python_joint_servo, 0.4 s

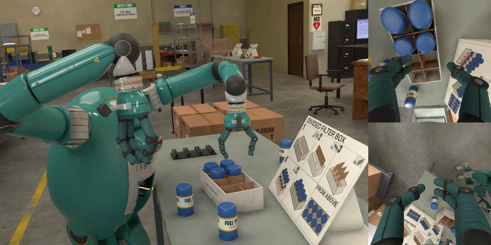R joints 105 101 -65 107 109 -106 -127, 380 -406 320, 11 -6 -99, -93 33 -13, 17, tips 0 -18 145, 12 16 146, -12 16 146. L joints 107 60 -84 107 -75 82 95, 437 132 162, 0 -2 -100, 89 46 -1, 71, tips 0 44 145, 12 -43 147, -12 -43 147. Torso joints 476. Base. Camera 808 -1084 576, -41 88 -23, 91 41 -7
right.servo_j([1.837, 1.762, -1.143, 1.869, 1.903, -1.851, -2.218])
right.gripper.move(0.017)
right.move_thumb(0.000, -0.018, 0.145)
right.move_index(0.012, 0.016, 0.146)
right.move_middle(-0.012, 0.016, 0.146)
left.servo_j([1.876, 1.049, -1.469, 1.866, -1.302, 1.433, 1.662])
left.gripper.move(0.071)
left.move_thumb(0.000, 0.044, 0.145)
left.move_index(0.012, -0.043, 0.147)
left.move_middle(-0.012, -0.043, 0.147)
torso.move(0.476)
base.move(0.000, 0.000, 0.000)

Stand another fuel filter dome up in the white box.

right.servo_j([1.840, 1.762, -1.141, 1.870, 1.903, -1.853, -2.217])
right.gripper.move(0.018)
right.move_index(0.012, 0.017, 0.146)
left.servo_j([1.807, 1.233, -1.471, 1.817, -1.313, 1.458, 1.121])
left.move_thumb(0.000, 0.045, 0.145)
left.move_index(0.012, -0.044, 0.147)
left.move_middle(-0.012, -0.044, 0.147)
